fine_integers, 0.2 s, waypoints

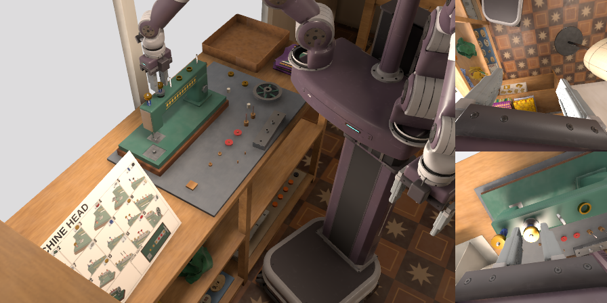R 402 -521 266, 0 -1 -100, -98 -21 0, 33. L 294 359 432, 0 0 -100, 0 100 0, 94. Base. Camera 946 574 1230, -41 -54 -73, -79 61 -1
40220,-52091,26575,24374,-19763,134,3335,29412,35859,43171,-2,-31399,4,9400,0,0,0

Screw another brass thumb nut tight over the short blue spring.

40180,-52047,26661,24390,-19742,110,1276,29415,35866,43167,-1,-31405,9,9400,-3,2,0
